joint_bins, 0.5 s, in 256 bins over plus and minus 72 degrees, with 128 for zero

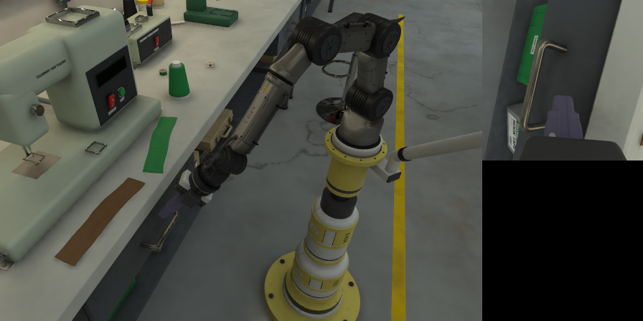R joints -8 15 58 70 -86 23 29, 568 -12 111, 59 -31 -74, 62 -41 67, 0. Camera 658 571 771, -34 -67 -65, -90 43 2

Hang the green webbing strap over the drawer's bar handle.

127 111 124 141 150 129 140 35
